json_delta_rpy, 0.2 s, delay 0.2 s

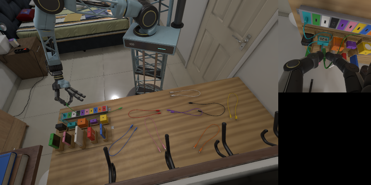R 586 -458 185, 56 32 -76, -57 82 -7, 1, tips 0 -14 174, 30 125 157, 0 11 178, -30 114 166. Camera 904 253 1016, -54 -21 -81, -31 95 -4

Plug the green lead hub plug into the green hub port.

{"arm": {"position": {"x": 7.7, "y": -11.6, "z": -31.8}, "rotation": {"roll": 4.3, "pitch": -0.9, "yaw": -0.7}, "grip": 0.00}}
